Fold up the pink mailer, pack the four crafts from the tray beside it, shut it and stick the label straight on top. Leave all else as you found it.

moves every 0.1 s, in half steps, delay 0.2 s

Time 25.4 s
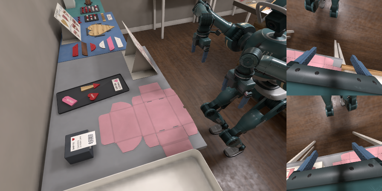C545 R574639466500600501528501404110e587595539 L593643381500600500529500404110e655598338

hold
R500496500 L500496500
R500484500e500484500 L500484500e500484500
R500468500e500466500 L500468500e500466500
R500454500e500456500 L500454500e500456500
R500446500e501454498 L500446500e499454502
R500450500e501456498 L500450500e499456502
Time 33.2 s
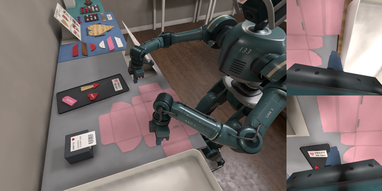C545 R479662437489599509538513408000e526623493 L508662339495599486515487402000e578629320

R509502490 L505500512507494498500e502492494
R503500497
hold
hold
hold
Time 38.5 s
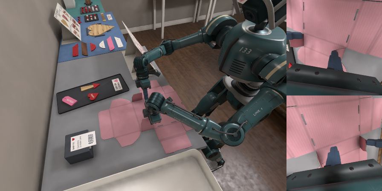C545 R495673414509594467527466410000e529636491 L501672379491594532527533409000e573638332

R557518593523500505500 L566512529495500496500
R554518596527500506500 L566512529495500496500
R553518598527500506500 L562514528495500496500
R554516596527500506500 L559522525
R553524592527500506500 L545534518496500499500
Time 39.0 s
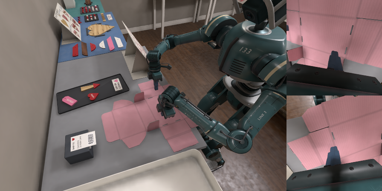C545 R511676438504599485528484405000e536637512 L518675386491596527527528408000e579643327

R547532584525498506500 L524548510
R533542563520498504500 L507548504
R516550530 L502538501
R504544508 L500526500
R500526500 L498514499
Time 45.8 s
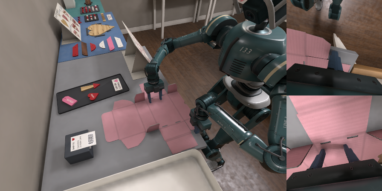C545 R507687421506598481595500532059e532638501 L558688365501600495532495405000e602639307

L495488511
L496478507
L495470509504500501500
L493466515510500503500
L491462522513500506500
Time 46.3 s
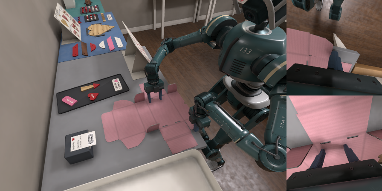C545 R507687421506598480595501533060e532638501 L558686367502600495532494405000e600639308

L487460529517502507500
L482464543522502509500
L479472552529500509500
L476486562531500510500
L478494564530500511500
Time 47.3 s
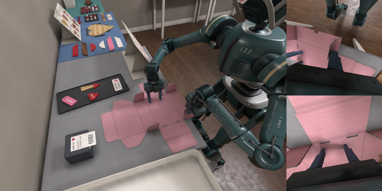C545 R507687422506598480595501533060e532638501 L550675389490595530531532410000e597643312

L490548524
L496532513
hold
hold
L498456506500522500510e473472498
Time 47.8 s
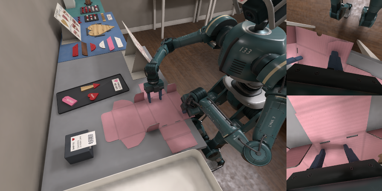C545 R507687422506598480595501533060e532638501 L547685397489594532530534411000e595649318

L496416511497542501517
L498428518487552507500
L504470526475554513516
L505496531469554518500
L504506533467552519506
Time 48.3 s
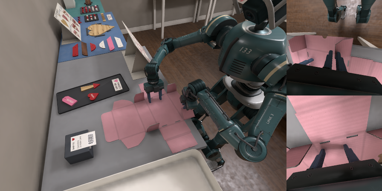C545 R507687422506598480595501533060e532638501 L547673399495595530507531405017e586642319

L505508531467552519500
L502508532466552521505
L502508534468552521500e448458551
L502508534469552520506e448442551
L502506532467552519500
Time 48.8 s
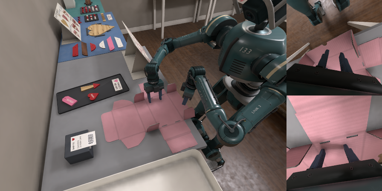C545 R507687422506598480595501533060e532638501 L548674408486599505457498410035e571636333

L502506534467552519506e459454565
L501508536469552520500e465456566
L499512535469550520503
L499528529474542517500
L495546522479532512500
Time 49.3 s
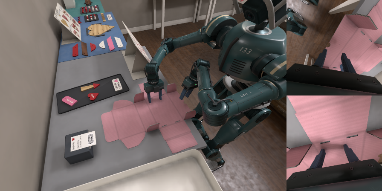C545 R507687422506598480595501533060e532638501 L549676417465593487424464446047e559623349

L487554507489518507500
L478546495
L476522490
L479496493
L487478496
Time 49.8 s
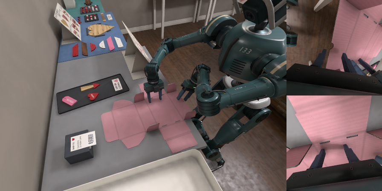C545 R507687422506598480595501533060e532638501 L547686421452586483418450472050e557624357

L490470497503500499500
L489466496509500497500
L485464495517500493500
L479464493521500486500
L473466492525500481500
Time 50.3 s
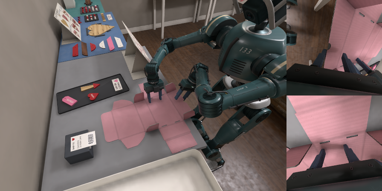C545 R507687421506598480595501532059e532638501 L544682420454588486417452471050e558621354

L469470490527502479500
L466474489529502480500e525494441
L464480489529504480500
L463484491529506480488
R504508501 L473498492524504484500
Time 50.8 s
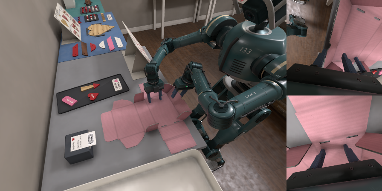C545 R507687421506598480595501532059e532638501 L538674418471596507410475465050e563619339

L485510493516502490476
L495520496513502493500
L497524497512502495481
L499526496510502495500
L499524496510502495483
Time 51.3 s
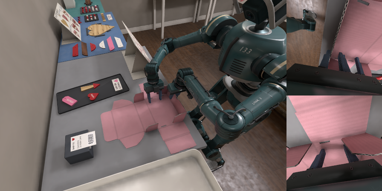C545 R507687421506598480595501532059e532638501 L533675416485595526406494466025e568623331

L499516497
hold
hold
hold
hold
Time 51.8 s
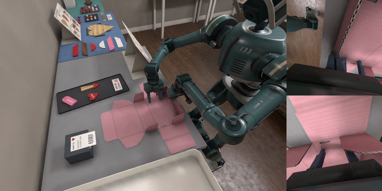C545 R507687421506598480595501532059e532638501 L533679416488594532405499468003e570627329

R502468501
R497428501503500499503
R484404499504500501500
R473412500506500502510
R444440505511500504500
R417470510519502506510
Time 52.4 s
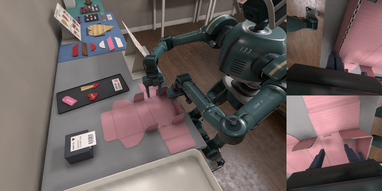C545 R505672421506598482595500532067e530633500 L533679416488594532405499468003e570627329

R405492510523502507500
R407504509522502509500
R437528507515502507500
R472550504
R493562502
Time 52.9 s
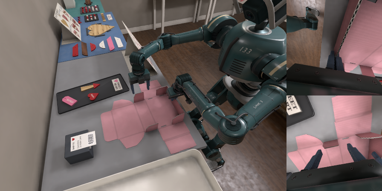C545 R484667424501600498595500531081e525623487 L533679416488594532405499468003e570627329

R500558500
R500536500
R500514500
Re497494501
hold
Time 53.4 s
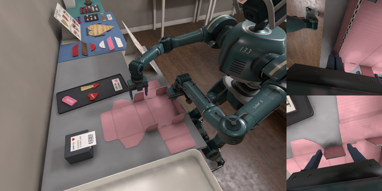C545 R482679424500600500595500531081e526627484 L533679416488594532405499468003e570627329

hold
R508500502
R517500505
R520500508
R522500509
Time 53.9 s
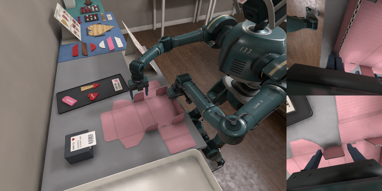C545 R483679424500600499595500531081e526627485 L533679416488594532405499468003e570626329

R523492507
R525482508503498497500
R527478508
R527480508
R531484510
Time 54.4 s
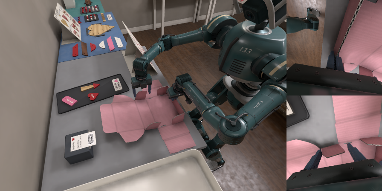C545 R488675426498600499595502531083e526627490 L534679416490594533405500470003e570627329

R532486510
R532490510
R534494513
R536496513
R536500511
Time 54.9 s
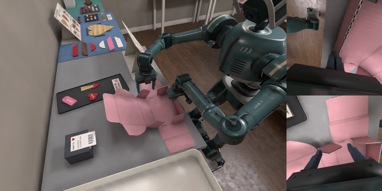C545 R494670428498600499595503531082e527626494 L534679416490594533405500470003e570627328

R536504513
R536508513
R536512513
R534516513
R534520513
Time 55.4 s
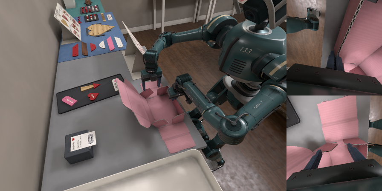C545 R502668430498600499595503531082e528626500 L534679416490594533405500470003e570627328

R529524515 L493506502
R511522531 L487504521
R494518544502500494484 L481504540
R489514534 L485502535
R495516515
